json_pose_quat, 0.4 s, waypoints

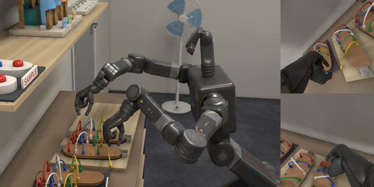R 625 75 152, 7 46 -88, 99 -15 0, 9, tips 15 30 124, 15 64 126, 6 44 74, -10 40 66, -22 39 59. L 483 322 131, -7 18 -98, -99 -9 5, 10, tips 15 -29 124, 16 -64 125, 6 -44 74, -10 -40 66, -21 -39 59. Base. Camera 469 1746 911, -6 -93 -37, -100 5 3
{"right": {"position": [0.625, 0.075, 0.152], "rotation": [0.159, -0.736, -0.633, -0.182], "gripper": 0.009, "thumb": [0.015, 0.030, 0.124], "index": [0.015, 0.064, 0.126], "middle": [0.006, 0.044, 0.074], "ring": [-0.010, 0.040, 0.066], "little": [-0.022, 0.039, 0.059]}, "left": {"position": [0.483, 0.322, 0.131], "rotation": [0.043, -0.733, 0.673, 0.087], "gripper": 0.010, "thumb": [0.015, -0.029, 0.124], "index": [0.016, -0.064, 0.125], "middle": [0.006, -0.044, 0.074], "ring": [-0.010, -0.040, 0.066], "little": [-0.021, -0.039, 0.059]}, "base": [0.000, 0.000, 0.000]}

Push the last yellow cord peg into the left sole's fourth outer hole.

{"right": {"position": [0.624, 0.075, 0.152], "rotation": [0.158, -0.735, -0.633, -0.182], "index": [0.015, 0.065, 0.126], "little": [-0.021, 0.040, 0.059]}, "left": {"position": [0.496, 0.307, 0.051], "rotation": [0.116, -0.745, 0.635, 0.167], "index": [0.015, -0.065, 0.125], "middle": [0.006, -0.043, 0.074], "ring": [-0.010, -0.041, 0.066]}}
